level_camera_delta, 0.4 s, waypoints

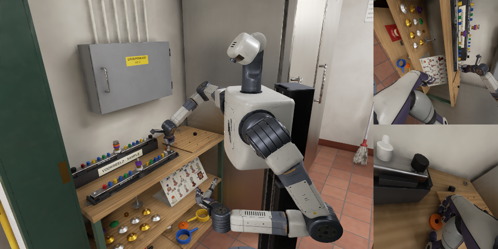R -160 663 1364, 0 100 1, -16 -1 99, 29, tips 16 17 107, 16 77 107, 7 44 74, -10 40 66, -21 39 60. L 63 609 859, 23 -26 94, 67 -66 -34, 96, tips 15 12 123, 21 -106 124, 4 -106 125, -13 -107 122, -28 -104 102. Base. Camera 662, -2 34 94, 100 4 0

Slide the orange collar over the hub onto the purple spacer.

R501502500499500500492t501505500i500494500m500500500r500500500l500500500 L500500500500500500500
